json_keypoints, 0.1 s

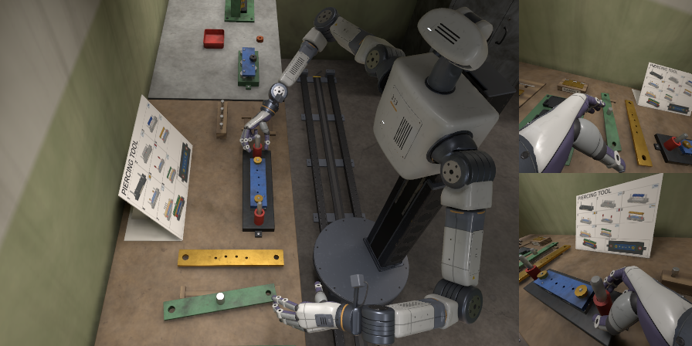R 460 -284 70, 7 72 -69, 100 -9 0, 50, tips 15 14 124, 24 79 125, 6 80 126, -10 41 59, -22 40 54. L 544 341 227, 7 -77 -64, -100 -9 0, 96, tips 15 12 123, 21 -106 124, 4 -106 125, -13 -107 122, -28 -104 102. Base. Camera 788 676 1219, -21 -58 -79, -96 28 4
{"right": {"points": [452.3, -370.3, 152.6, 425.2, -280.7, 69.8, 494.9, -287.0, 69.7], "thumb": [14.9, 14.4, 124.2], "index": [23.5, 78.8, 125.1], "middle": [5.7, 79.8, 125.5], "ring": [-9.7, 41.3, 59.5], "little": [-21.8, 40.2, 54.1]}, "left": {"points": [536.2, 433.3, 303.4, 486.4, 336.4, 226.7, 602.0, 346.4, 226.7], "thumb": [15.0, 12.0, 123.1], "index": [21.1, -105.6, 124.2], "middle": [4.0, -106.2, 125.3], "ring": [-12.5, -106.9, 121.5], "little": [-28.1, -104.4, 102.2]}, "base": [0.0, 0.0, 0.000]}

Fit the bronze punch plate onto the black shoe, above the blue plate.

{"right": {"points": [452.1, -370.4, 152.5, 425.2, -280.7, 69.7, 494.7, -287.1, 69.6], "thumb": [15.2, 14.6, 124.3], "index": [23.5, 79.0, 125.1], "middle": [6.7, 79.6, 125.6], "ring": [-9.7, 40.5, 62.3], "little": [-21.6, 39.8, 57.1]}, "left": {"points": [536.2, 433.4, 303.5, 486.3, 336.4, 226.8, 601.9, 346.5, 226.7]}}
